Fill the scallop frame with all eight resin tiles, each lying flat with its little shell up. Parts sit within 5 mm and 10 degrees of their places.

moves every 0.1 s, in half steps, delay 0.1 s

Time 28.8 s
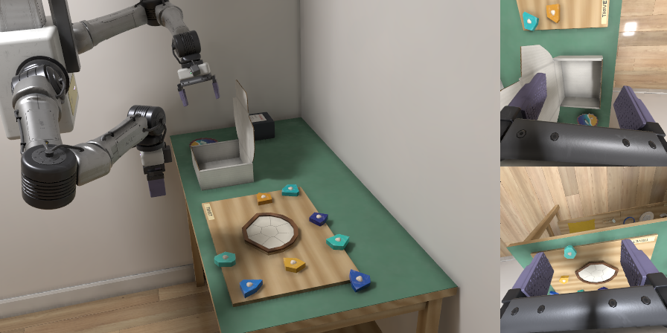C527 R431662549500600500477500597094e397614475 L455639645518596479402518497094e414579728

hold
R510498501499492501500 L491488497
R523494502499482504500 L476468494
R543488505497468509500 L456442488
R558484506496454510500 L437420485
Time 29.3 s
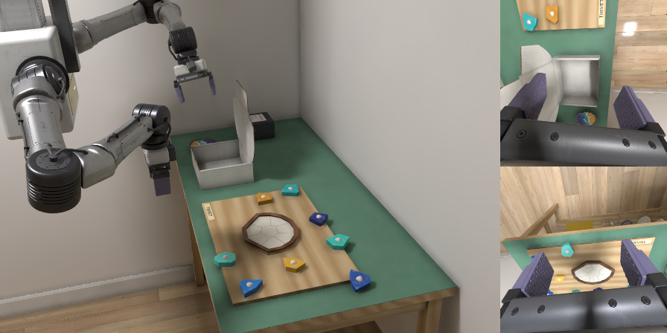C527 R436661549497600499464500593094e400619478 L450632644519596479402518497094e412575728

R568484507493448510500e555544541 L430408483
R569482505492446512500e563514541 L427406483
R572480505490446510500e566492538 L436418483
R571482504490446507500e562478534 L452438487
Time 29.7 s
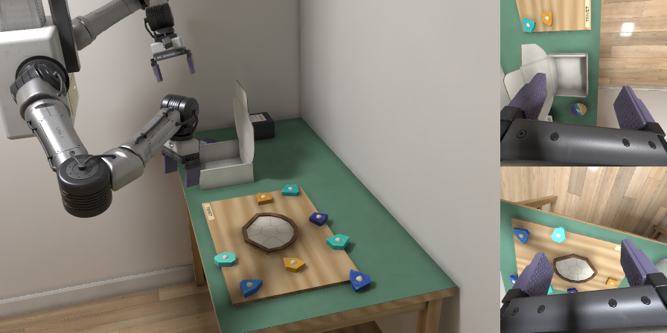C527 R452657550490599490430500571094e414624486 L435613640519596479402519497094e407562729

R569482505489446506500e559472534 L472464492
R571480504489446506500e555466533 L487486496
R574480504489446506500e552458533
R574482504487444505500e547454531
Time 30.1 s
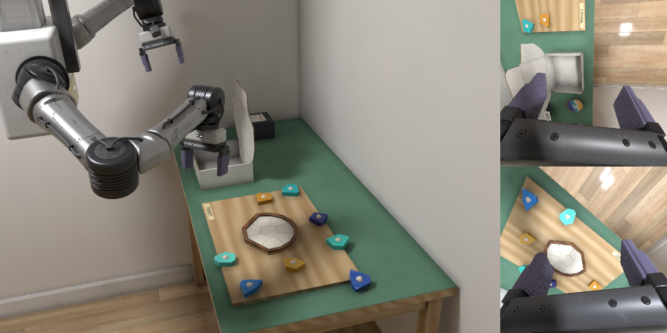C527 R467653551491597478407499537094e426616493 L431608639519596479402518497094e405559729

R574482504487444502500e545454534
R574480507487446499500e539452532
R575480505487446499500e536458534
R575480505487446499500e529472530
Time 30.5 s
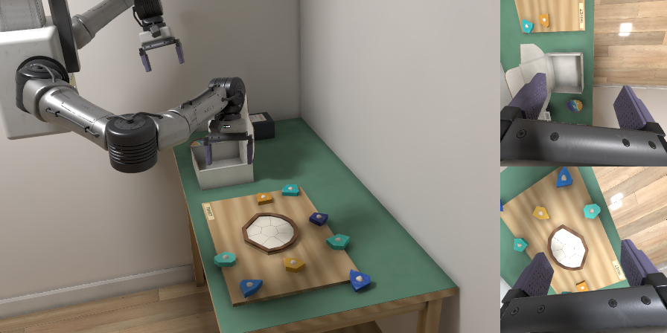C527 R484648552501594467400500496094e435606501 L431608639518596479402518497094e405559729

R574482507487444496500e526480530 L500500500
R574482507487444493500
R577480507487446493500
R578482508489446495500
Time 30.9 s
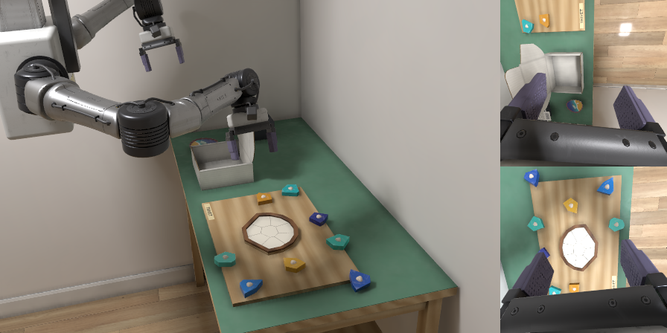C527 R503644553521590462413500451094e440603507 L431608639518596479402518497094e405559728

R575482511490444493500
R575482511491446489500
R565484510493452490500
R551488507494462492500
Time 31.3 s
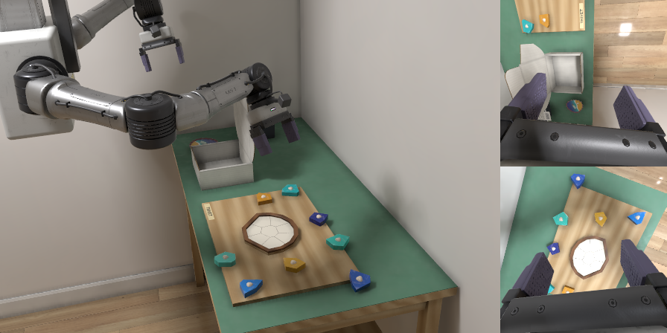C527 R517640554538586466434499425094e443601510 L431608639518596479402518497094e405559729

R530494504497478494500
R511498503500492497500
hold
hold
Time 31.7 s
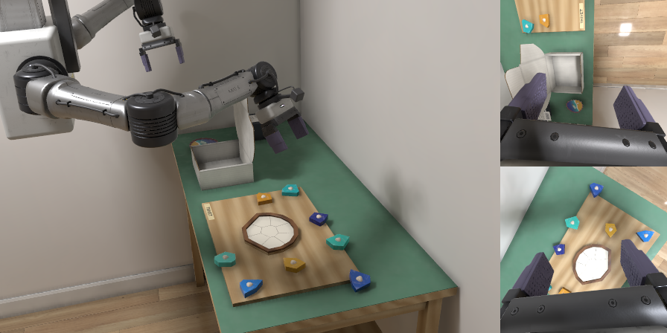C527 R521639555543585469442500418094e443600511 L431608639518596479402518497094e405559729

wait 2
B501500499
B508500495
B519500489
B532500481
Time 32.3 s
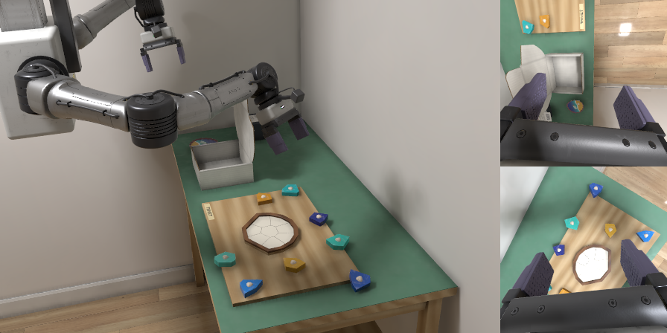C527 R522640553543585469441500419094e445601510 L434608639518596479402518499094e411559728

B544501474
B553502469
B559503466
B562505463
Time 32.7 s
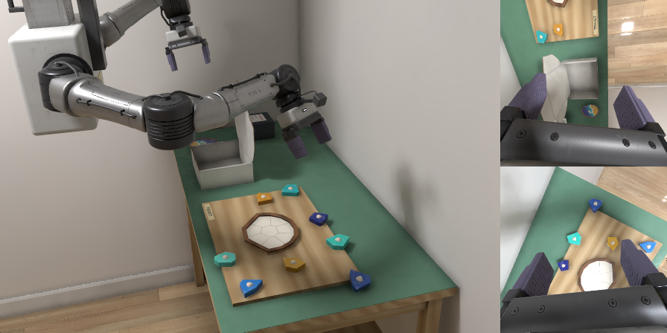C527 R540639540540585464433500426094e457601506 L462608635516596477402518509094e442559727

B562507463
B559508465
B552509468
B544509473
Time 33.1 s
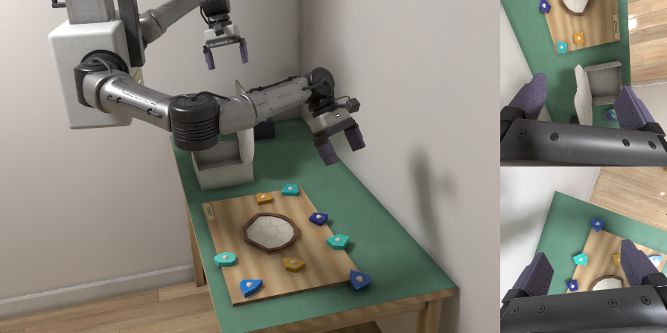C527 R556639529536585460425500433094e469600503 L487608631513596476404518520094e478559724

B534507479
B522505486
B510503493
hold
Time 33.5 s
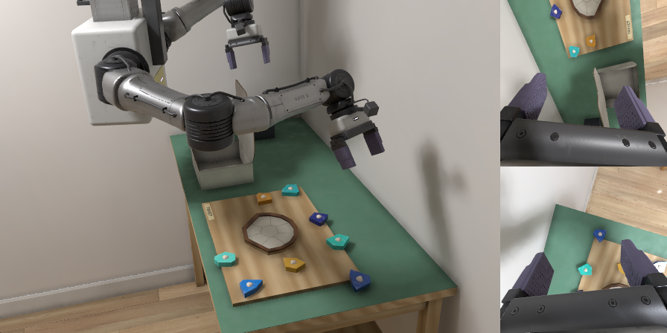C527 R560639525534585459423500436094e474600502 L496608630512596475404518523094e494559723

hold
hold
hold
hold
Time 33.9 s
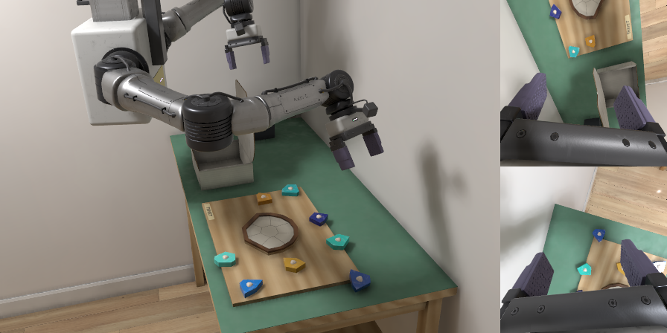C527 R560639525534585459423500436094e474600502 L495608630512596475404518523094e493559723

hold
R501516493503494500481
R501538484507488498500
R499572475513482498500
R499596469517476500500
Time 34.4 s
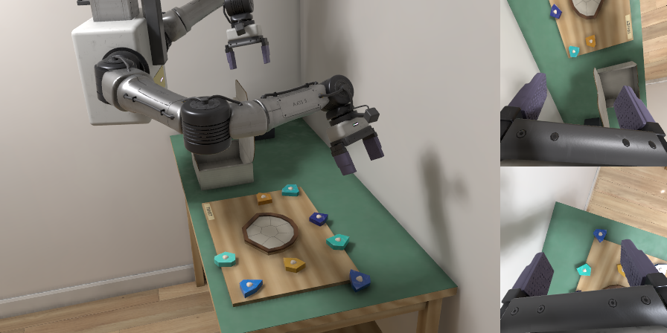C527 R560648522538586467429504430082e470604500 L495608630512596475404518523094e493559723

R499610466517474500500
R502612466517474500500
R502614466516474501500
R499616466516474501500
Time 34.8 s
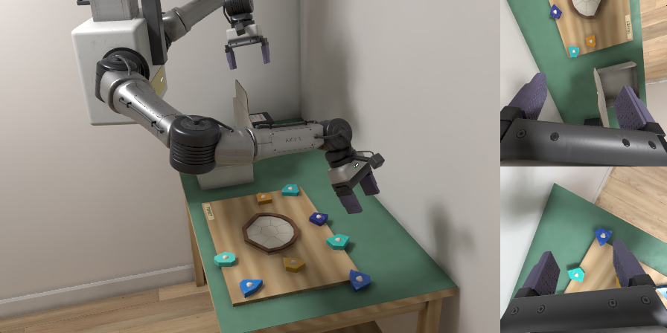C527 R560669516542589483442512420075e465614497 L495608630512596475404518523094e493559723

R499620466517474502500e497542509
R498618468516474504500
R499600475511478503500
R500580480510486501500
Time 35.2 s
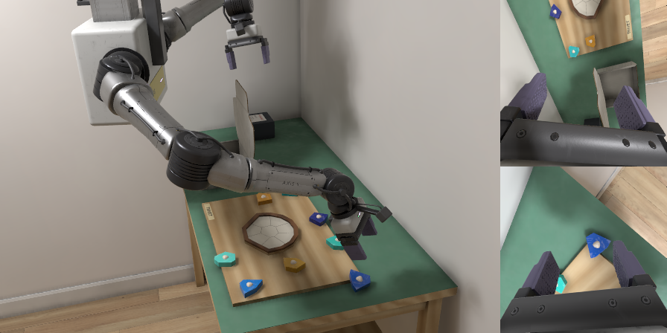C527 R560697508541591504459522411075e465624500 L495608630512596475404518523094e493559723

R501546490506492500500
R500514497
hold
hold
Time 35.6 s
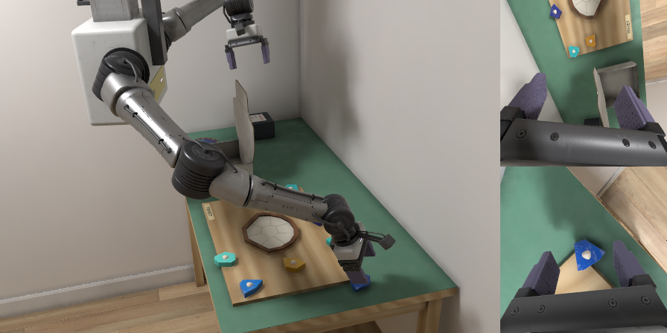C527 R560703507541591507462524411075e466628502 L495608630512596475404518523094e493559723

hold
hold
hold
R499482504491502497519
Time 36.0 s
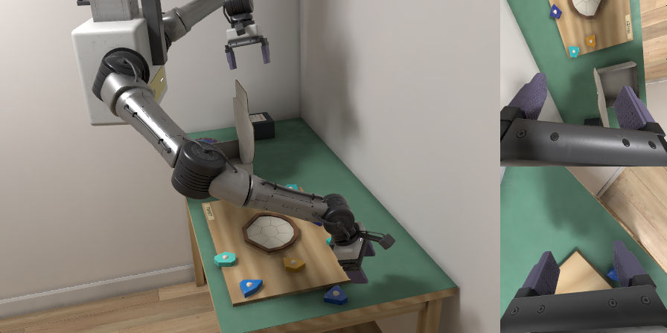C527 R560703507541591507462524411075e466628502 L495608630512596475404518523094e493559723

R493460510480502492500
R490438516470502488500
R488426522466504484500
R491432521468504484500
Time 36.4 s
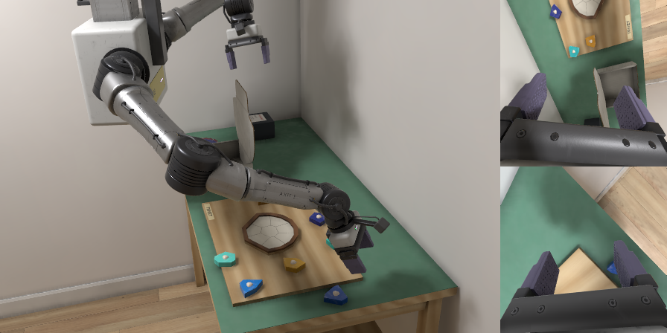C527 R558690510548587488462508408091e462620496 L495608630512596475404518523094e493559723

R493450513476502488500
R497474506487500493500
hold
hold
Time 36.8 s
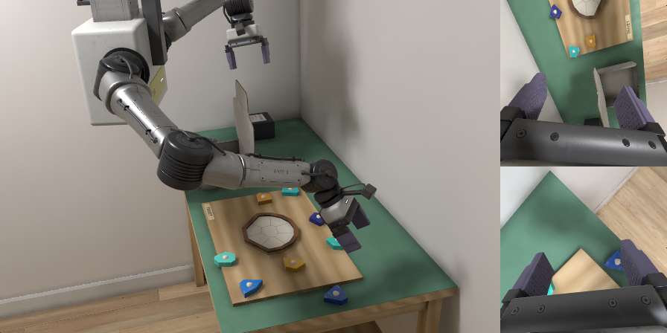C527 R557684512553582478461500408094e460618495 L495608630512596475404518523094e493559723

R500500500
hold
R496500496500508500481
R488502489499518499500
R480510481499530499500
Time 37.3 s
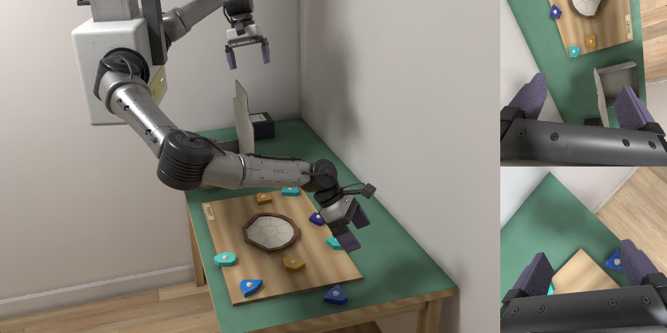C527 R556684511552582475457500410094e460618495 L495608630512596475404518523094e493559723

R471522472497544497500
R467534468497552497500
R464538468497556497500e504518510
R462540467496556496500e510516512
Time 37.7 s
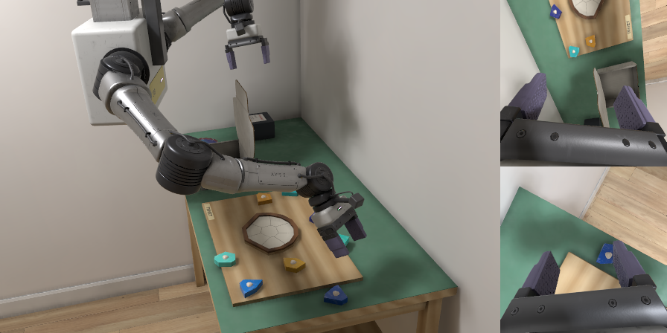C527 R549689505542580458429500429075e460622496 L495608630512596475404518523094e493559723

R464542468496554496500e510524515
R467544471496548499500
R473542479496538499500
R484530488499524499500
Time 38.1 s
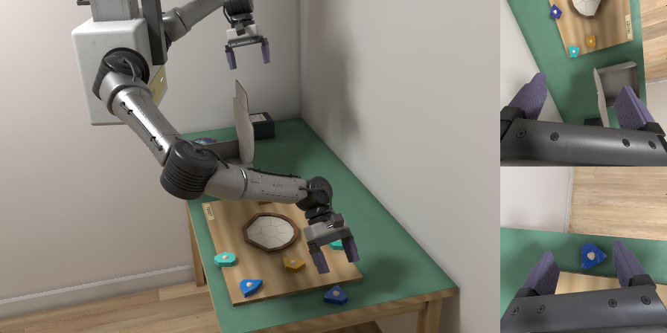C527 R542698499524578442408500461075e462627499 L495608630512596475404518523094e493559723

R494512494499510499500
hold
hold
hold
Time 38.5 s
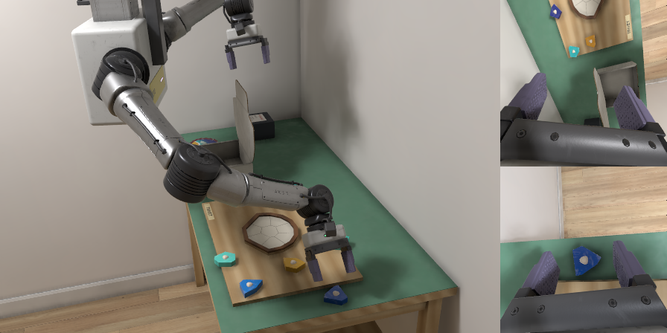C527 R540701498521577439405500468075e462629500 L495608630512596475404518523094e493559723

R501518496501500501493
R503536494
R503544494
R503540494
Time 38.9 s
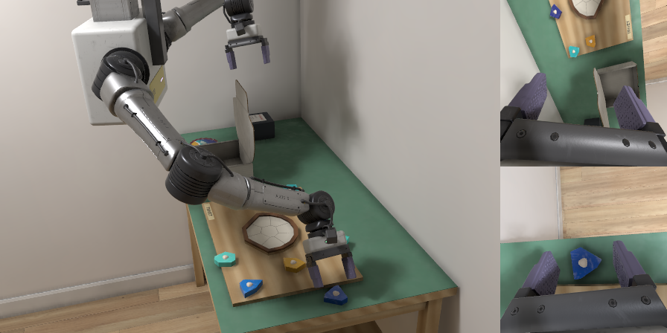C527 R541707497520577440405500468074e464632502 L495608630512596475404518523094e493559723

R501536496500500500493
R500530500500500500495
R501522501
R500512500
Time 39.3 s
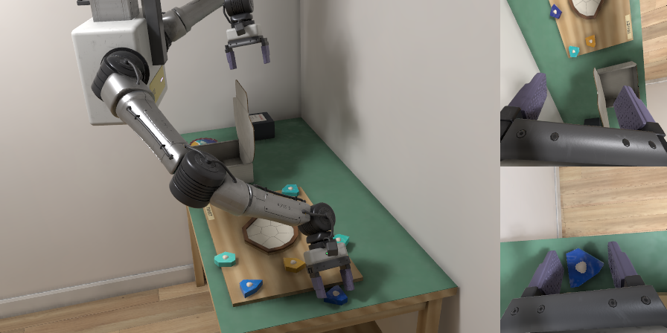C527 R541714496520577440405499468063e465635505 L495608630512596475404518523094e493559723

R500504500
hold
R500500500500500500481
hold
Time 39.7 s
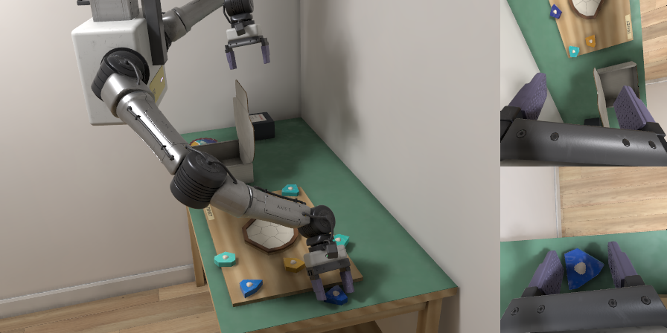C527 R541715496520577440405499468054e465635505 L495608630512596475404518523094e493559723

hold
hold
R500498500
R500488500
R500472500
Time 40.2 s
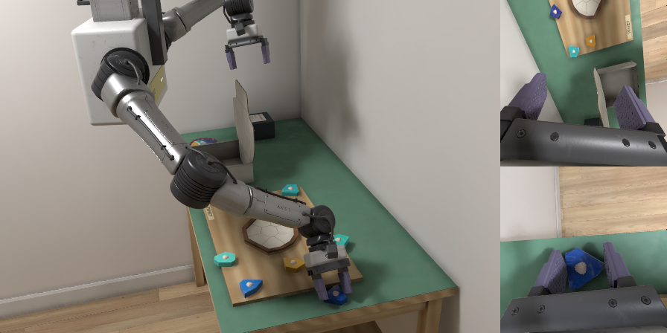C527 R541714496520577440405499468052e465635505 L495608630512596475404518523094e493559723

R501442499
R501424499
R500446500
hold
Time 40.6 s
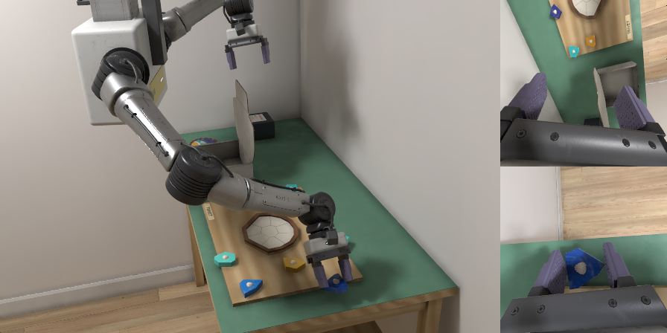C527 R541701496520577440405500468052e462629500 L495608630512596475404518523094e493559723

hold
hold
hold
hold
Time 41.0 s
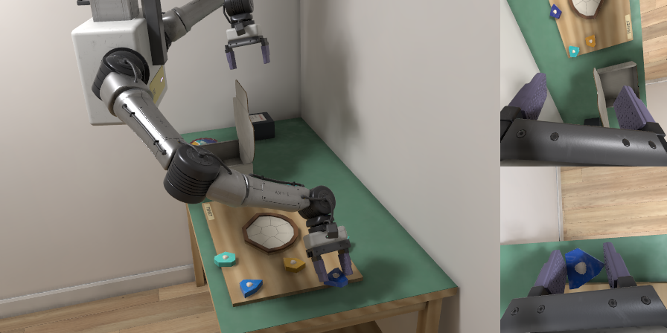C527 R541701496520577440405499468052e462629500 L495608630512596475404518523094e493559723

R495492509500512500500
R489484517500526500500
R485484530501540499500e522500518
R478490540500552500500
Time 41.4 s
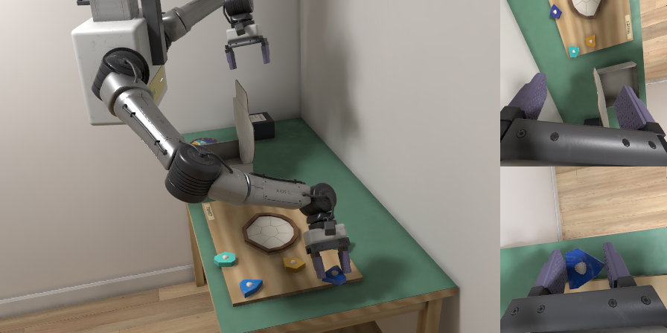C527 R539699499512577438402500481052e465629502 L495608630512596475404518523094e493559723

R476494543500556500500
R474496544500556500500
R474496544500556500500
R476498543501556501500
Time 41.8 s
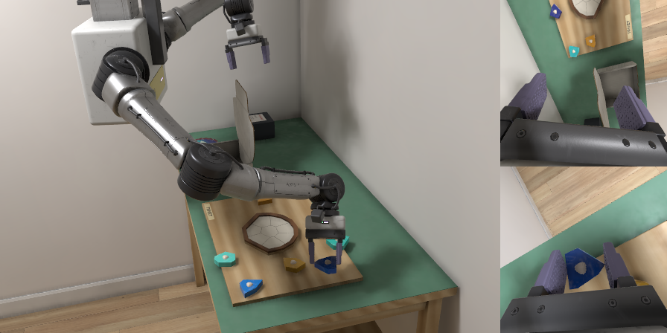C527 R533697510483578439404501528052e470633509 L495608630512596475404518523094e493559723

R476498546501558501500
R476498546500558500500
R476500546500556500500e519506524
R476502546500556500500e523490516
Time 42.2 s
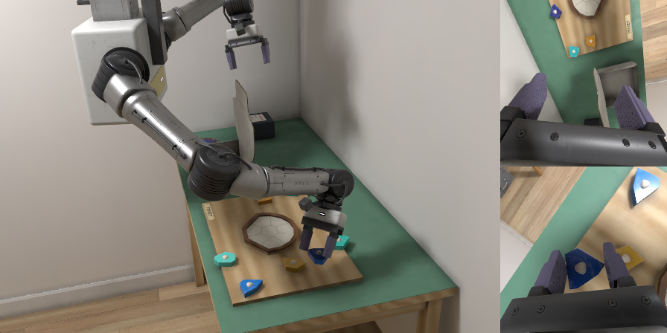C527 R529697519461578451422500562052e474636515 L495608630512596475404518523094e493559723

R480500547500556500500e523482514
R479500549501556501500e519482509
R479502549501558501500e514480505
R479504549500558500500e510480501
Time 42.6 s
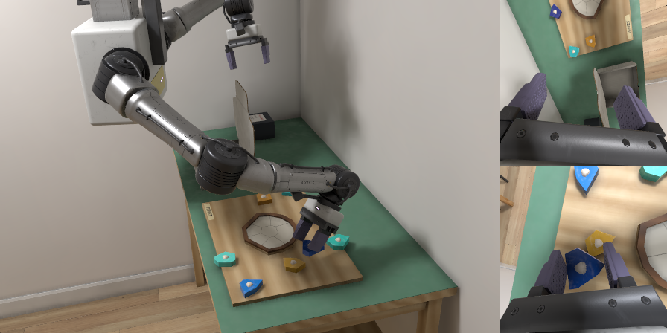C527 R523698531442577475460500591052e478632517 L495608630512596475404518523094e493559723

R480504550500556500500e503488497
R480504550500556500500e491502492
R481506549500558500500e484512488
R481506549500558500500
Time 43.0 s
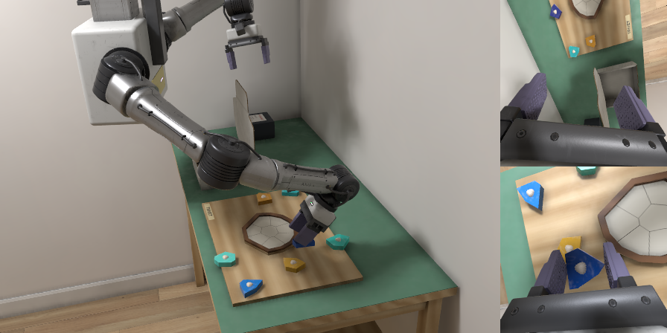C527 R519698542437578501502500600052e477632515 L495608630512596475404518523094e493559723

R483508550501556499500
R484508548503556500500
R484508548501556501500
R484510548500556500500
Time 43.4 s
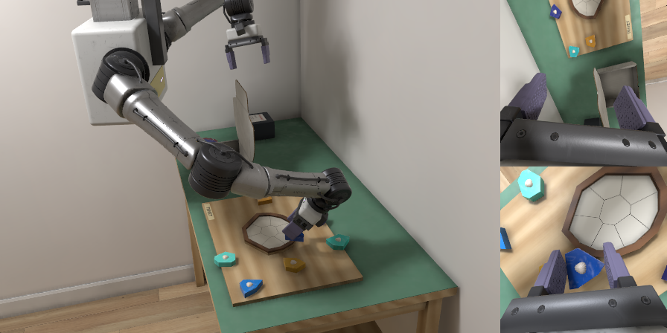C527 R516700551442577525539500592052e471635511 L495608630512596475404518523094e493559723

R486512547500558500500
R487512546500556500500
R490516537500544500500
R494520527501532499500
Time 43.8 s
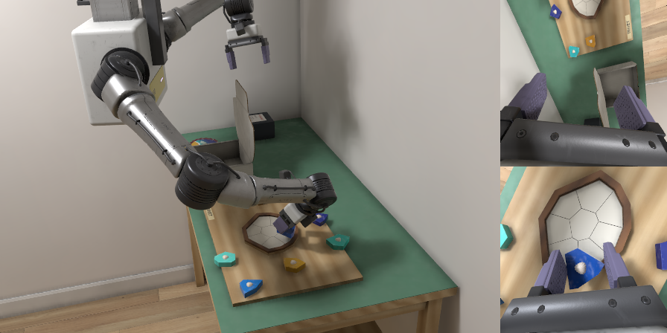C527 R513703562458577547575500566052e464639507 L495608630512596475404518523094e493559723

R498520514501518499500
R499516501
R500510500
R500504500
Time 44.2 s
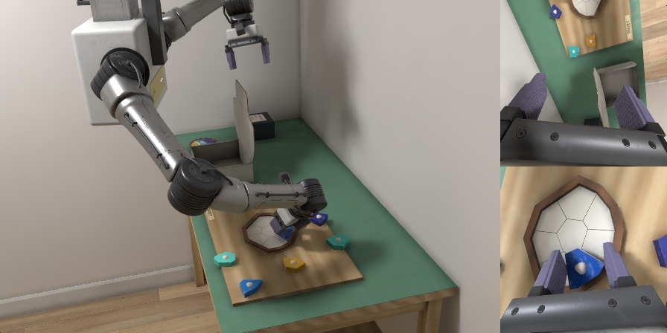C527 R513706564462577551580499560052e462641507 L495608630512596475404518523094e493559723

hold
hold
hold
hold
R501504501500498503500
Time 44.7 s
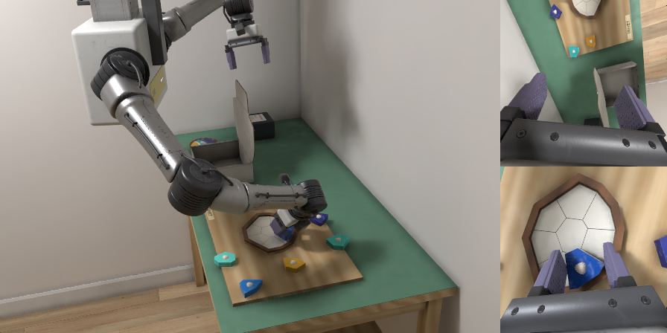C527 R513707564462577551580499560052e462641507 L495608630512596475404518523094e493559723

R501508501
R501508501
R500506500
R503506500
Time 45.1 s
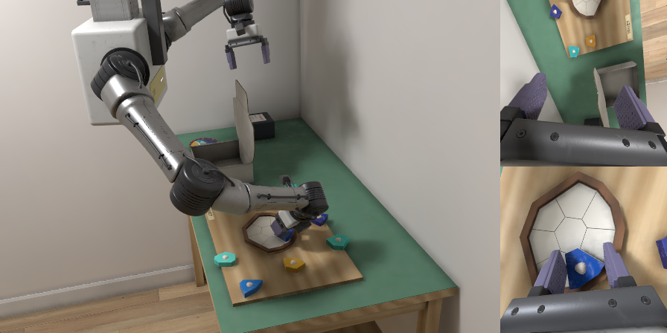C527 R513708564461577551579500561052e463642508 L495608630512596475404518523094e493559723

R504506498
R503504500
R501504499
hold
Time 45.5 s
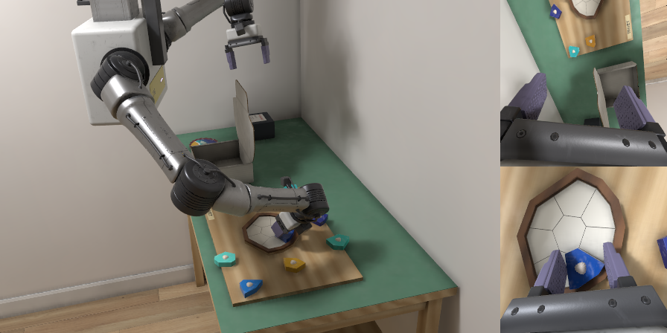C527 R514709564461577551579500561052e463642509 L495608630512596475404518523094e493559723

hold
R500502500500500500510
R500502500500500500505
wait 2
R500496500
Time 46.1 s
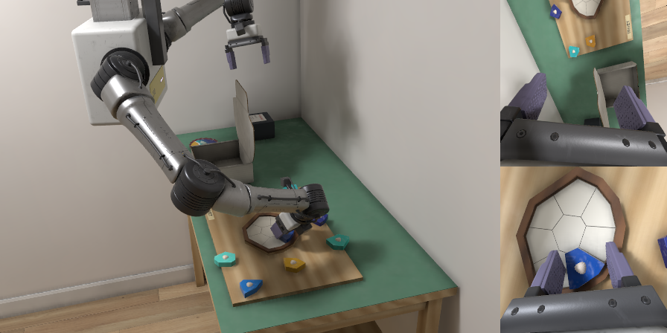C527 R514710564461577551579500561057e463642509 L495608630512596475404518523094e493559723

R500478500
R501460501499498499522
R502460513499488499500
R502470527499474499500
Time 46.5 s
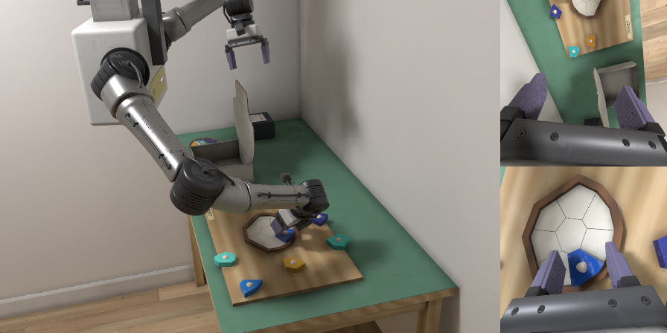C527 R514704564460577549578500562057e464640507 L495608630512596475404518523094e493559723

R503480547499460499500
R504484556497450497500
R506486561498446496500
R506488561498444496500
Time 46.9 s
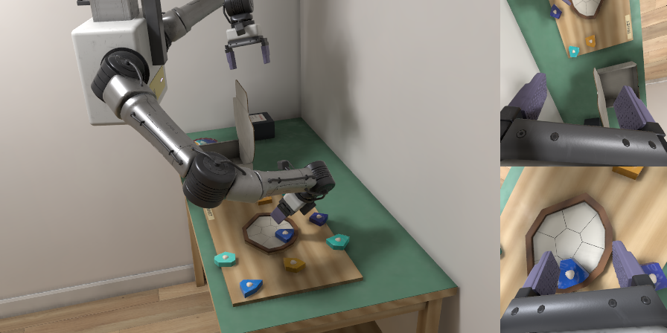C527 R515699576447579531550500587079e474640518 L495608630512596475404518523094e493559723

R504492559498444496500
R504494559498446496500e550490570
R507494559498446496500
R510494559500446494500
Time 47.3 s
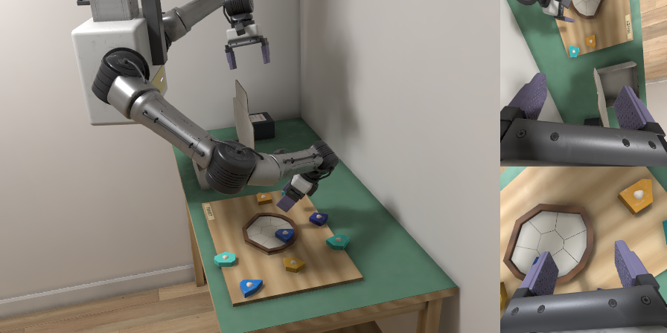C527 R516698590442581506510500600079e485638533 L495608630512596475404518523094e493559723

R509498561500444494500
R507500562500444494500
R510500562501446496500
R510500559501446496500
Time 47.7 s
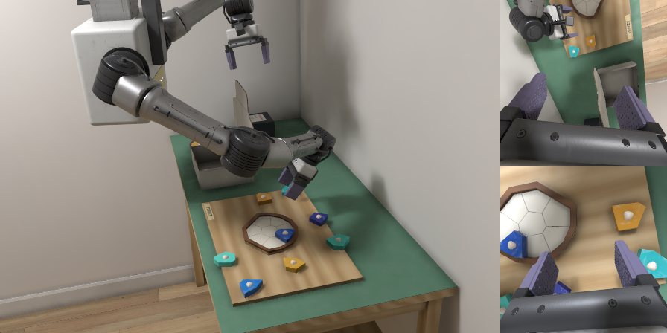C527 R519697603448583483468500595079e493637550 L495608630512596475404518523094e493559723

R510502559503446494500
R510504562503446494500
R511508563503444497500
R511510561503446497500e509486575
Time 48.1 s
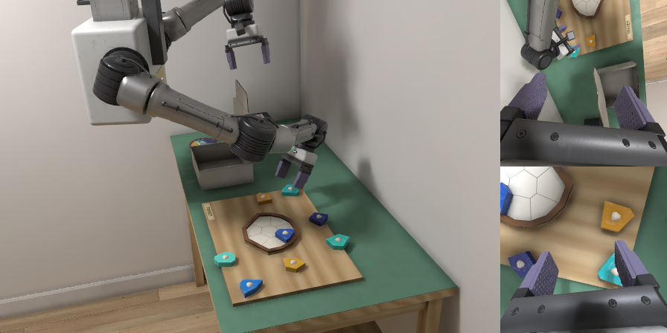C527 R521698615460585467436500577079e496636567 L495608630512596475404518523094e493559723

R510514551503458497500
R508518535503470497500
R503514517501484499500
hold
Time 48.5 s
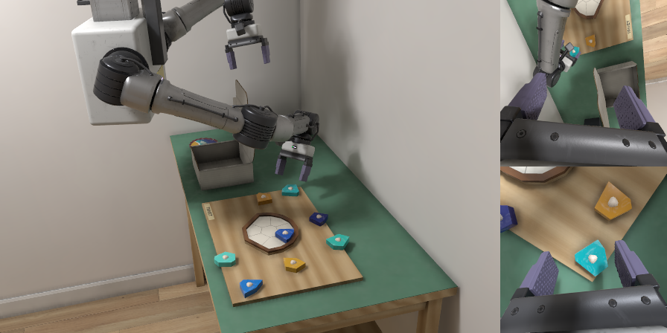C527 R523701624472586458416500555079e497635577 L495608630512596475404518523094e493559723

hold
R500500500
hold
hold
R493524496500500500493
